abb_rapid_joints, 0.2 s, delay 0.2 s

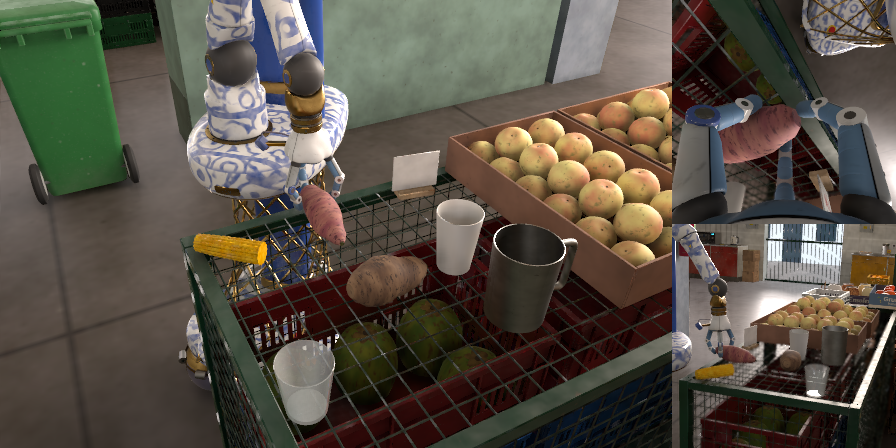R joints -49 13 0 134 -2 30 -107, 275 251 34, 5 3 -100, -93 36 -3, 47, tips 0 -36 146, 21 12 142, -29 19 145. Torso joints 537. Camera 1204 577 673, -78 -23 -58, -28 96 -1
MoveAbsJ [-49.5,12.7,0.5,134.4,-1.7,29.6,-107.5], vmax, fine, tool0;
g_MoveTo 47.3;
Set_thumb [0.0,-36.3,145.6];
Set_index [20.6,11.8,142.5];
Set_middle [-29.2,19.0,145.3];
Set_torso [536.6];

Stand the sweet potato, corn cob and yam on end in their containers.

MoveAbsJ [-49.4,10.8,0.6,134.2,-1.8,31.5,-107.4], vmax, fine, tool0;
g_MoveTo 32.2;
Set_thumb [0.0,-16.5,138.6];
Set_index [14.2,7.8,140.4];
Set_middle [-11.6,-4.4,134.4];
